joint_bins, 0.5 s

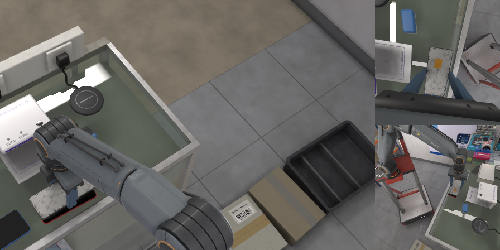R joints -51 30 90 0 60 95, 473 489 49, -1 0 -100, -70 -71 0, 71. Torso joints 526. Camera -106 297 1364, 54 -7 -84, 10 -98 15

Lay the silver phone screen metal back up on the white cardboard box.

128 130 129 128 125 128 132 128
